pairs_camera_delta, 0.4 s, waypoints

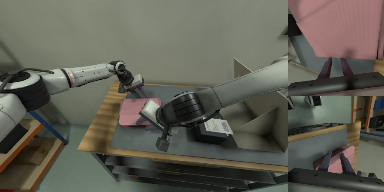R -5 126 458, -40 38 83, -79 -61 -10, 37. L -2 12 655, 46 54 70, -89 30 35, 34. Base. Head 0 42. Camera 521, 0 -74 -67

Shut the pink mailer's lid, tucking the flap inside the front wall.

R: position x=+0 y=-24 z=+25 rotation rx=+9.9 ry=+0.5 rz=+0.1 grip=+7 | L: position x=+3 y=+5 z=-4 rotation rx=-0.5 ry=+0.4 rz=+0.3 grip=+1 | base forward=+0 left=+0 turn_left=+0.0
